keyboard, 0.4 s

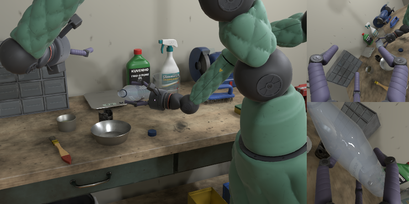R -91 458 1267, -93 -2 38, 13 -95 27, 86. L -224 174 914, 23 7 97, 92 31 -24, 102. Camera 568, 0 36 93, 100 0 0

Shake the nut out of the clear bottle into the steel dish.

R> a5 f1 w1 i2 x7
